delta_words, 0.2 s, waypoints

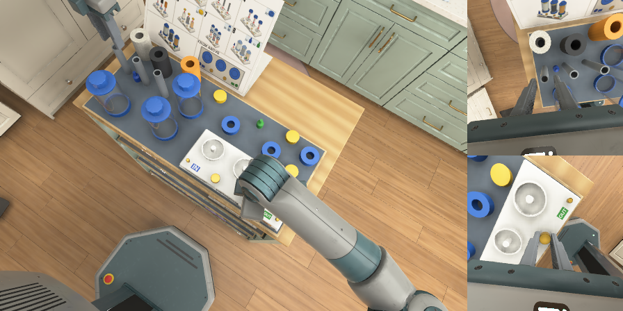R 79 723 106, 0 100 0, -17 0 -98, 25. L -304 624 531, 0 100 0, 83 0 -55, 40. Base. Camera 785, 5 95 30, 100 -5 0

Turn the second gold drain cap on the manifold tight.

R left 1 cw 7 open 11 L left 1 away 1 tipaway 0 B500500500
